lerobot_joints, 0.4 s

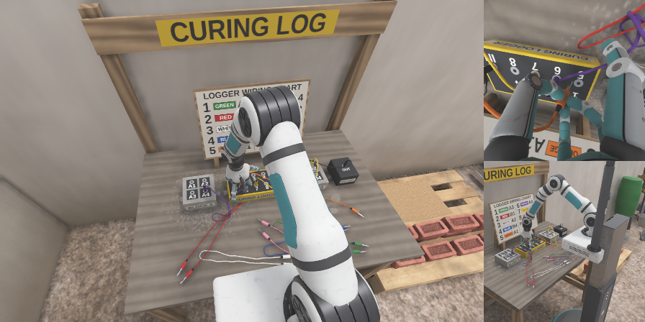R joints -11 50 100 -22 25 -13, 612 70 114, 13 -14 -98, 72 69 0, 9, tips 0 -12 132, 89 -29 145, 7 9 131, -7 12 132, -99 -32 141. Torso joints 884. Base. Camera 19 173 976, 63 -12 -76, -18 -98 0
{"j1.pos": -11.3, "j2.pos": 50.5, "j3.pos": 100.2, "j4.pos": -21.9, "j5.pos": 25.1, "j6.pos": -13.0, "grip.pos": 6, "thumb_x.pos": 0.0, "thumb_y.pos": -12.4, "thumb_z.pos": 132.2, "index_x.pos": 88.8, "index_y.pos": -28.9, "index_z.pos": 144.7, "middle_x.pos": 6.9, "middle_y.pos": 9.4, "middle_z.pos": 131.2, "ring_x.pos": -7.5, "ring_y.pos": 11.8, "ring_z.pos": 132.1, "little_x.pos": -98.9, "little_y.pos": -32.3, "little_z.pos": 140.7, "t1.pos": 883.7, "forward.pos": 0.0, "left.pos": 0.0, "turn_left.pos": 0.0}

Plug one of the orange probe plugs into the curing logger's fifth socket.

{"j1.pos": -12.7, "j2.pos": 54.0, "j3.pos": 96.6, "j4.pos": -22.8, "j5.pos": 25.3, "j6.pos": -10.7, "grip.pos": 0, "thumb_x.pos": 0.0, "thumb_y.pos": -6.7, "thumb_z.pos": 127.7, "index_x.pos": 88.9, "index_y.pos": -29.0, "index_z.pos": 144.6, "middle_x.pos": 4.9, "middle_y.pos": 6.4, "middle_z.pos": 128.7, "ring_x.pos": -4.1, "ring_y.pos": 6.3, "ring_z.pos": 128.5, "little_x.pos": -100.5, "little_y.pos": -32.8, "little_z.pos": 139.9, "t1.pos": 883.7, "forward.pos": -0.1, "left.pos": -0.1, "turn_left.pos": 0.0}
